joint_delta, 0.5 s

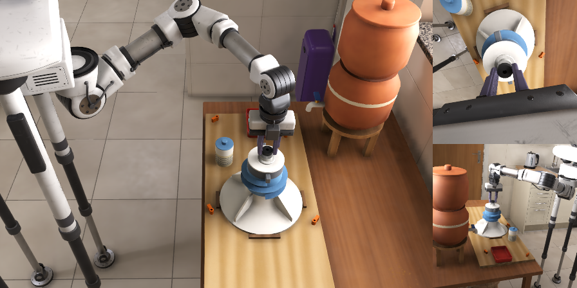R joints -22 111 90 98 69 88 -149, 688 -245 245, -1 0 -100, 96 -28 -1, 29. Torso joints 623. Camera 326 -967 1078, 20 67 -72, 96 -29 1

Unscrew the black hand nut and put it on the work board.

R502509506497493498368491
